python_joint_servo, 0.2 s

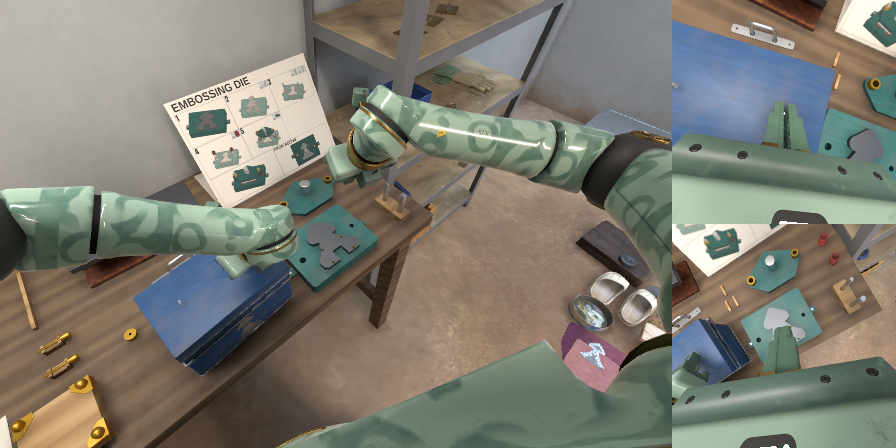R joints 63 46 -70 113 -164 97 30, 509 -199 1086, 50 3 -87, 6 -100 0, 0. L joints 85 -1 -122 83 -153 94 100, 486 35 971, 49 30 -82, 50 -87 -3, 4. Torso joints 468. Base. Camera 101 -26 1500, 58 -21 -78, -34 -94 0
right.servo_j([1.106, 0.801, -1.215, 1.973, -2.862, 1.694, 0.524])
right.gripper.move(0.000)
left.servo_j([1.489, -0.011, -2.124, 1.454, -2.671, 1.639, 1.749])
left.gripper.move(0.004)
torso.move(0.468)
base.move(0.000, 0.000, 0.000)

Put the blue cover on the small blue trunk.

left.servo_j([1.475, -0.020, -2.130, 1.436, -2.676, 1.635, 1.749])
left.gripper.move(0.000)
